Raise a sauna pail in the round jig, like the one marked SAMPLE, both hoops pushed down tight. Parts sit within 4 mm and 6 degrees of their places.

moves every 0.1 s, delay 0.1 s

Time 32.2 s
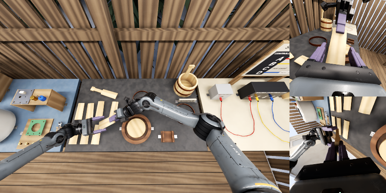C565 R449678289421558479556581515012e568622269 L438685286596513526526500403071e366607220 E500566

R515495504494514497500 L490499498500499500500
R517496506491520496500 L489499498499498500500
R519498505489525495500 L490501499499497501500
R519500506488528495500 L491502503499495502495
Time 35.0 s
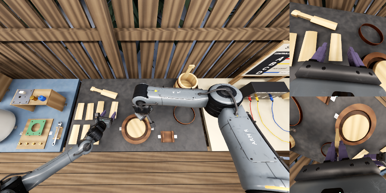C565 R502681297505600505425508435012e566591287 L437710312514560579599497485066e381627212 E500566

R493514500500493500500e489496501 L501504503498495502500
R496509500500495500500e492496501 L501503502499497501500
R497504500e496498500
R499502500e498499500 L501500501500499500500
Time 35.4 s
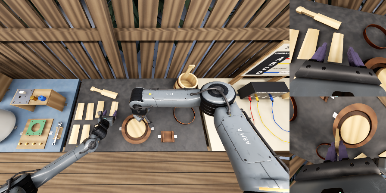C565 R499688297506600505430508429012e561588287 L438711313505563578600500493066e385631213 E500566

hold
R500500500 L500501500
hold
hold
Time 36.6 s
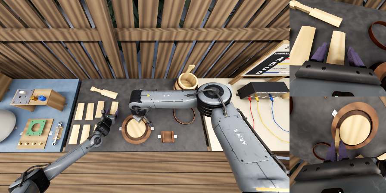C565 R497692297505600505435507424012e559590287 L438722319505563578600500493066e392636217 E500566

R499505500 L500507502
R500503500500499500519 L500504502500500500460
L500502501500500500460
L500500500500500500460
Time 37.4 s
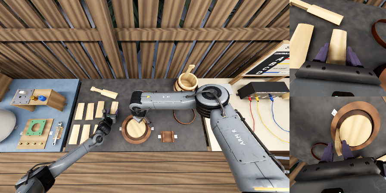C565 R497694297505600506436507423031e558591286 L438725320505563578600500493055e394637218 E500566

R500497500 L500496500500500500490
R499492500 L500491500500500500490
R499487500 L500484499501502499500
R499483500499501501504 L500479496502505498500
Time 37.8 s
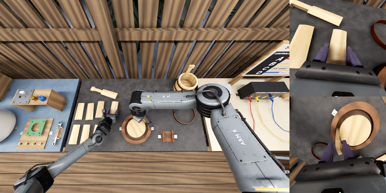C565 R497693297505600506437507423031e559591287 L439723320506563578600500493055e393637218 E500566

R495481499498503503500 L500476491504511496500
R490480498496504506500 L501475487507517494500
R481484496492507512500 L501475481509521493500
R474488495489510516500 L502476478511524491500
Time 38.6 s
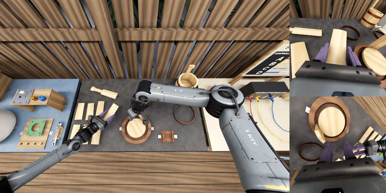C565 R481680294471595487425469441035e570593286 L439702306558539572580490441055e372618213 E500566

R466490495486514522500 L500476473511527490500
R466490496486514522500 L499476473511526491500
R470491497488512520500 L498479475511524491500
R475492497490511517500 L499482478509521492500
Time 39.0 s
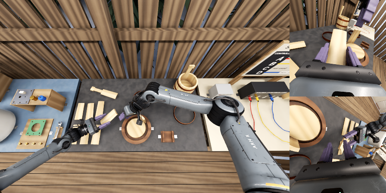C565 R466675292438576478432435467035e576605280 L439691294586518548549493413055e368612216 E500566

R483494498492508512500 L500487484506515494500
R490497499495504507500 L499493491504509497500
R495498500498502504500 L500497495502504498500
R498500499 L500498499501502499500
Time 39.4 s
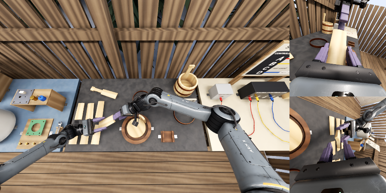C565 R458672292423560478442420484035e577613275 L439686287596506527528499404055e368610220 E500566

R499500500500501501500 L500500499
hold
R500500500500500500500
hold
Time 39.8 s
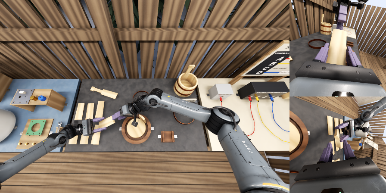C565 R457672292421558479444419485035e578614274 L439685286596505526526500403055e368610220 E500566

hold
R497502499e497497502
R494505498
R490508497
R486510496
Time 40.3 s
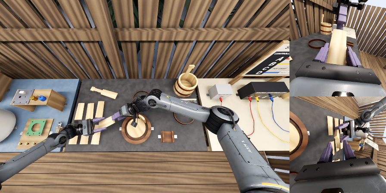C565 R456673291422558479444419485035e576614275 L439686286596505526526500403055e368610220 E500566

R485511496
R487510496
R491507497
R495504498500501500464
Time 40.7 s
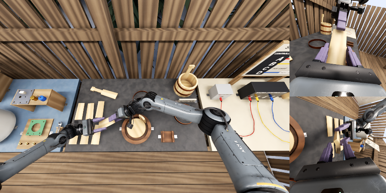C565 R450678289422558479444419485035e570616274 L439686286596505526526500403055e368610220 E500566

hold
R500500500500500500500
hold
hold
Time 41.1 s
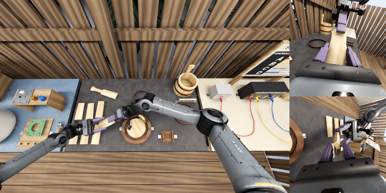C565 R449679289421558479444419485026e569617274 L439686286596505526526500403055e368610220 E500566

hold
L500500500500500500517
hold
hold
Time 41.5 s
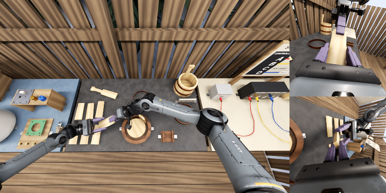C565 R449679289421558479444419485013e569617274 L439686286596505526526500403055e368610220 E500566

hold
hold
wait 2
R502498501 L499500499
R505497501500499500500 L497500499
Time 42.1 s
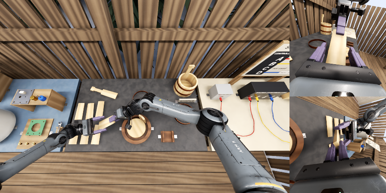C565 R449679289422558479444419485012e569617274 L439686286596505526526500403072e368610220 E500566

R509495501501496500500 L494499499
R513494500503492500500 L491499498
R518495498507486501500 L489500497500499501500
R520497496510479501500 L488501496499498501494
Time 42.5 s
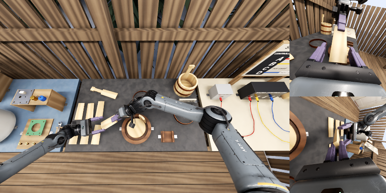C565 R454677289424559474445419477012e571614275 L435685285596505526526500403072e368610220 E500566

R521499495512474501500 L487502496498497501500
R522499494513471501500e490470517 L486503496498495502500
R523500494514470501500e487468517 L488505495497492503500
R523501494514470501500e485470514 L490507494495490503500
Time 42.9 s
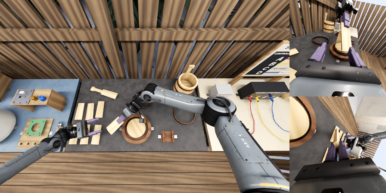C565 R463676287436565458464427443012e570604281 L430686284594509532532498405066e366608216 E500566

R523501494513470501500e484471511 L491509494494488504500
R524500495513470501500e485471509 L492510495494486505500
R524501496514470501500e485471508 L493511495493485506500
R524501496514470502500e486472507 L493512494493485506500
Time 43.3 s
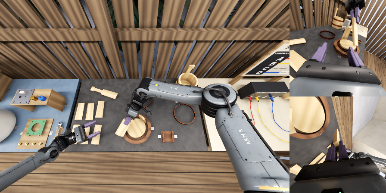C565 R474676284457574448498441419012e564591287 L426690281586519548550492414066e364605209 E500566

R523501496514470501500e486472505 L493511494493485506500
R523501497514471501500e488473504 L493511494493485505500
R523501498514470501500e489473502 L492511494493485505500
R524500498514470501500e490474503 L493511493493485506500
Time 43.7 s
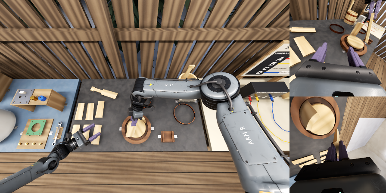C565 R484677283480584450538460417012e558579289 L422696278570532564569489429066e362602204 E500566

R523500498514471501500e492473502 L493511493493485506500
R523501499513471501500 L493512493493485506500
R522500500513470501500 L492512493493485506500
R522500500514470502500 L492511492493485505500
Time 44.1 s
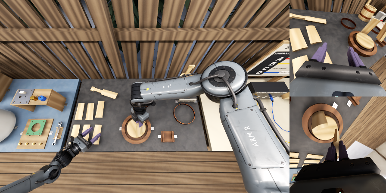C565 R495677282498593465573477436012e554567290 L419701275551545574585489448066e362600200 E500566

R521500500514470502500 L492511492493485505500
R520500500513471501500 L492511492493485506500
R518502501513473501500e494481497 L492511492493485506500
R514505502511475501500e499491499 L492511491493486506500
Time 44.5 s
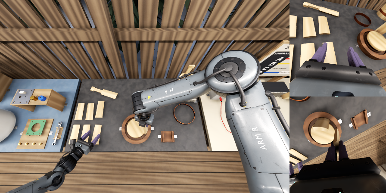C565 R504677282507599487596489472012e553558289 L415706272529557577595492471066e363601197 E500566

R507510503508478501500e501508501 L493509492493487505500
R500516505505483501500e500517502 L493508493494488504500
R495519506502487501500e500523502 L494506495496490504500
R493518505500490500500e499526501 L496505496497493503500
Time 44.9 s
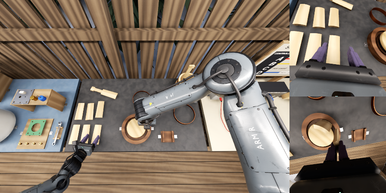C565 R506683284508600500600492502012e552559289 L412710268509566575599497490066e364604195 E500566

R494514504500494500500e499520501 L497504497498495502500
R496508502500497500500e502514500 L498502498498497501500
R498504502e504510500 L500501499
Re504506500 L500501500500499500500
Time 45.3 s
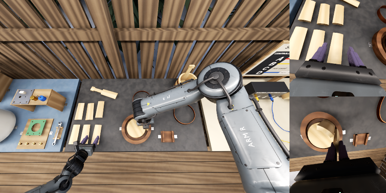C565 R504688286508600500599492510012e553568290 L411711267503568573600500497066e365606194 E500566

hold
hold
hold
R499501500500499500500e503505500 L500504502
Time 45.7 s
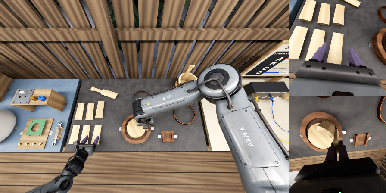C565 R504689286508600500599492510012e553570290 L411711267502568573600500497066e366607194 E500566

R499502501500498500500e504508500 L500509503
R499503502501497500500e505508500 L500515506
R498505502501497501500e504507500 L500519508
R498507502500497501500e499508499 L500520508
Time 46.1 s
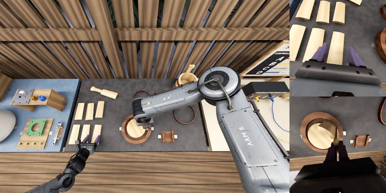C565 R503690286507600501599493514012e555572290 L411716269502568573600500497066e367610193 E500566

R499508502500497500500e498506499 L500518507
R499508501500498500500e500509499 L500515505
R499507500500499500500e502511499 L500511503
R499505501e503510499 L499506502
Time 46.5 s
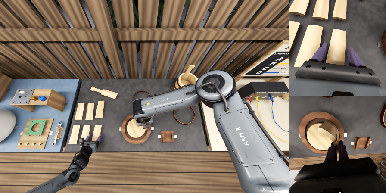C565 R503693287507600501598493517012e555576289 L411724272502568573600500497066e372616194 E500566

R500504501500499500519e504509499 L499504502499500501460
Re503503500 L500502501499500501460
L500500500500500500460
L500500499500500500460
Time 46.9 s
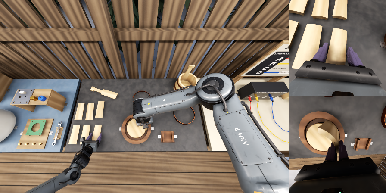C565 R503694287507600501598493518012e556579289 L411725273502569573600500497056e373618194 E500566

L500500500500500500490
L500500500500500500490
L500499500500500500490
R500497500 L500495500
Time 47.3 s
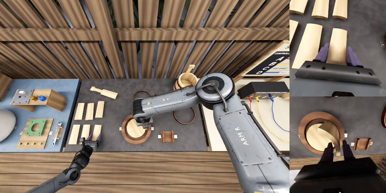C565 R503694287507600501598493518031e556579289 L411725272502569573600500497055e373618194 E500566

R500494500 L500491501
R500489500 L502484502501503499500
R499484500 L505478503503506498500
R495481501499500503500 L509475506505511496500
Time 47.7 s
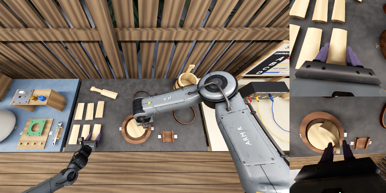C565 R503690287507600501598493518031e556577289 L412720273505568573600500494055e370615195 E500566

R490481501498500506505 L514475509507517494500
R482483502498499511500 L519475512510522492500
R473486502496499517500 L521477512511526491500
R466490502495498521500 L522477512511527491500
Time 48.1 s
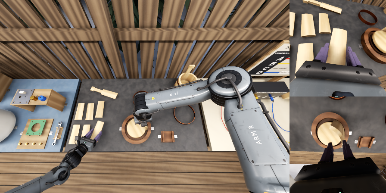C565 R496683288493600499598507519036e562573290 L419709277532557576594492466055e365607198 E500566

R460491503494498525500 L522477512512527491500
R457491504494498527500 L521477510512527491500
R458490504494498527500e518521495 L521477509511527490500
R458489504494498527500 L520476509511527490500
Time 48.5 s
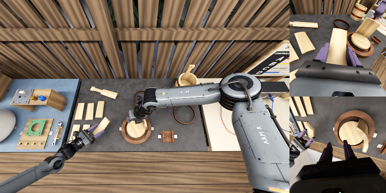C565 R479678289458590489588544520036e573579289 L428698282568537563571490430055e363604204 E500566

R460489504494498526500 L520477509511527491500
R465490503495498523500 L518479508510525492500
R471491503496499520500 L514482507509521493500
R480494502497499514500 L510487505506515495500
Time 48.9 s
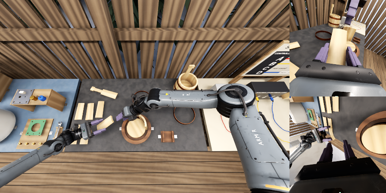C565 R462673291429568481566573517036e576590286 L436688285591518537538496408055e365606213 E500566

R489497501498500509500 L507492502503509497500
R493499500499500505500 L503496501502504498500
L501499500501502499500
R499499500
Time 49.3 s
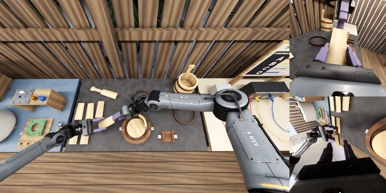C565 R457672291422559479556581516036e576596284 L439686286596512526526499404055e366607219 E500566

hold
R500500500
hold
R499501500
R497502500
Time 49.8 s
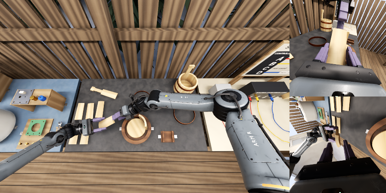C565 R457672291422559479556581516036e576596284 L439685286596512526526500403055e366607219 E500566

R494504498499500500500
R489508497 L500500500
R485511497
R485511496
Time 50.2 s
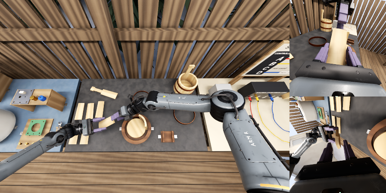C565 R455674291422558478556581515036e573597284 L439685286596512526526500403055e366607219 E500566

R487510496500501500500
R491507498
R495504498500500500464
R498501500
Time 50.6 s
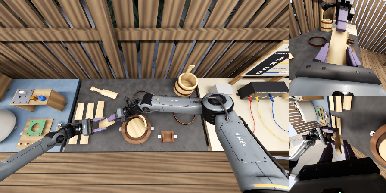C565 R449678289422558479556581514036e567601283 L439685286596512526526500403055e366607219 E500566

hold
R500500500
hold
hold
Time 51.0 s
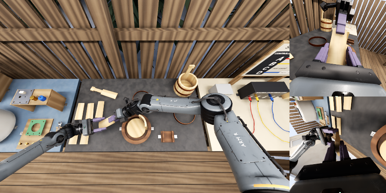C565 R448679289422558479556581515013e567601283 L439685286596512526526500403055e366607219 E500566

L500500500500500500517
hold
hold
hold
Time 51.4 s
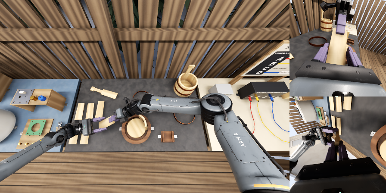C565 R448679289422558479556581515012e567601283 L439685286596513526526500403066e366607219 E500566

hold
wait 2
R502498501 L498500500
R505497501 L496499499
R509495501501497500500 L493499498
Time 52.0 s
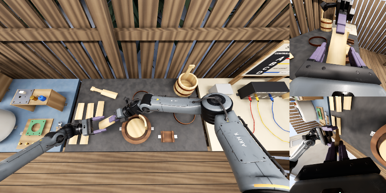C565 R449678289422558479556581515012e567601283 L438685286596512526526500403072e366607219 E500566

R513494499503493500500 L490499497
R518495495507487499500 L487499499500498500500
R521497491510481497500 L485500500499497501495
R523499488512476496500e493469510 L485503502497494502500
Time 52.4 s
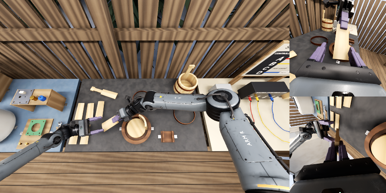C565 R456676288426561472554579530012e570596285 L433685285595513527528500404072e365606218 E500566

R524500487514473497500e489467510 L486505507497491502500
R525501486514472497500 L488509509496488503500
R526501487514472496500 L490511513495486504500
R525501487514472496500 L490511515494484505500
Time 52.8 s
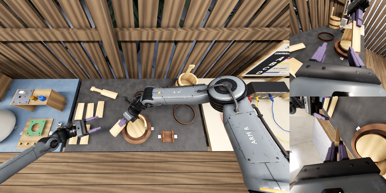C565 R467676282444572459538566565012e566583289 L428688289589519540542496409067e365605214 E500566

R525501488514472496500 L491512517493482505500
R526501488515472496500 L491514516493481505500
R526501489515472496500e485475501 L491514516494482505500
R526501490514472496500e489482500 L491513516494482505500
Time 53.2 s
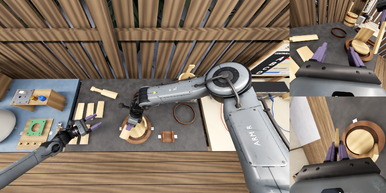C565 R478677276467585458508546588012e559569290 L423694296574530560565491425067e365606210 E500566

R525500490514472496500e489483499 L490513516493482505500
R525500490514472496500e487480498 L490514515493482505500
R524500491514472496500e489484498 L490514516494482506500
R524500491515472496500e488485497 L490514515493482506500
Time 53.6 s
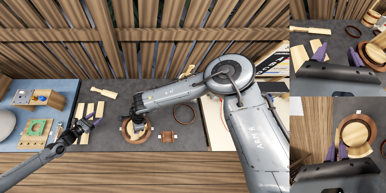C565 R489677272489594469470527592012e554560290 L419700303552542574584490446067e366609208 E500566

R524500492515472497500 L490513515493482505500
R521503494512474497500e488491497 L490513514494482505500
R517506497510477497500e495505500 L490512514494482505500
R510511502508481498500e500516502 L490512513493483505500
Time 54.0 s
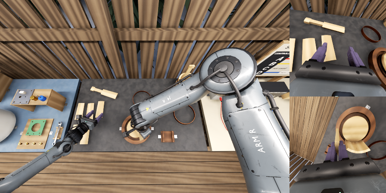C565 R499678269503599488435511575012e548555288 L414706310527553580596493472067e369614208 E500566

R504516506505484499500e500521502 L491511511494485505500
R500518508502488500500e502523502 L493508509496487504500
R499518508500492500500e503522502 L494507507496490503500
R499513507500495500500e503518501 L496505505497493502500
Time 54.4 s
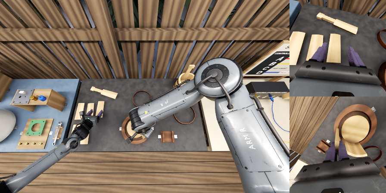C565 R501685272506600495420508560012e549563289 L411710314506561579600498494067e374620209 E500566

R498508504500497500500e502511500 L497503503499496501500
R499504501500498500500e502508500 L499502501499498501500
Re505508501
R500500501
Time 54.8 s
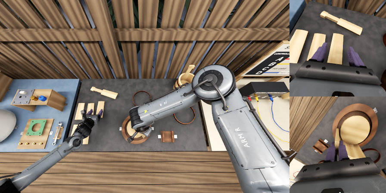C566 R499689273506600495417508555012e548570289 L408712316500563578600500500067e374623210 E500566

R500500500
hold
hold
R500501500500499500500 L500504502
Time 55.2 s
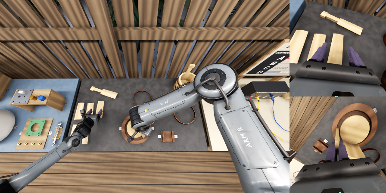C565 R501687273506600495417508556012e551569289 L410710316500563578600500500067e375621210 E500566

R500502501 L500508504
R501503503501498500500 L501513507
R501505503501497500500 L501518509
R500506503500497500500 L500519509
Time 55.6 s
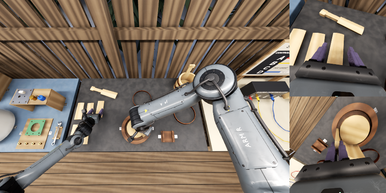C565 R501688274506600496416507554012e550569289 L410715318500563578600500500067e377624211 E500566

R500507502500497500500e503509500 L500518508
R500508502500498500500e505512500 L500514506
R500507501500499500500e505511500 L500510504
R499504501e503507500 L499506503
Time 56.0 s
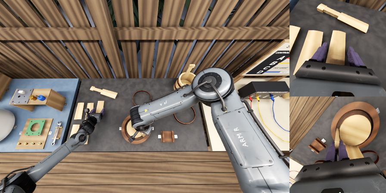C565 R501691275506600496414508550012e551573289 L410722321500563578600500500067e383629215 E500566

R500503500500500500519 L500504501500500500460
L500502500500500500460
R500501500 L500501500500500500460
hold
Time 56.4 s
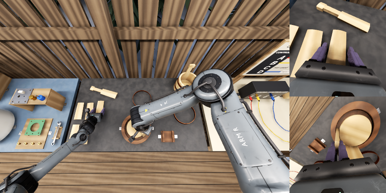C566 R504695275506600496413507550012e554577290 L412726322500562578600500500067e387633215 E500566

hold
L500500500500499500460
R500499500 L500500500500500500490
R500496500 L501498500500500500490
